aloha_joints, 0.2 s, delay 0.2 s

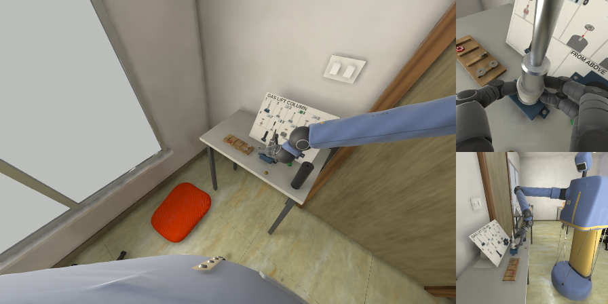R joints 98 29 -125 120 -38 -53 -124, 781 -32 71, 71 19 -67, 29 -96 4, 37, tips 0 -34 160, 15 26 160, -15 25 159. Torso joints 662. Base. Camera 133 18 716, 64 20 -74, 30 -95 -1
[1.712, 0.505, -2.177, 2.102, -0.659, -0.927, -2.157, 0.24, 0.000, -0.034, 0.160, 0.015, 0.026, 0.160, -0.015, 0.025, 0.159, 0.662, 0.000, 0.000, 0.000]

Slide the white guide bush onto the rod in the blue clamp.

[1.701, 0.504, -2.188, 2.094, -0.628, -0.935, -2.180, 0.15, 0.000, -0.032, 0.160, 0.015, 0.024, 0.159, -0.015, 0.023, 0.159, 0.662, 0.000, 0.000, 0.000]
